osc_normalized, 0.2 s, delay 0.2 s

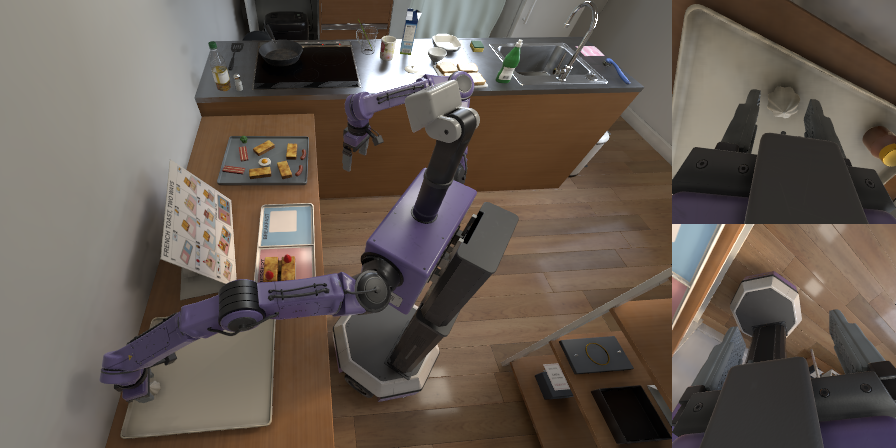R 379 -191 278, 0 0 -100, 0 -100 0, 94. L 466 722 42, 9 13 -99, 81 -58 0, 50. Base. Camera -46 565 1044, 33 -50 -80, -82 -57 2

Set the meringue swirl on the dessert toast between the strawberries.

[0.000, 0.000, 0.000, 0.000, 0.000, 0.000, -1.00, 0.001, 0.000, -0.031, 0.000, 0.000, 0.000, -0.01, 0.000, 0.000, 0.000]
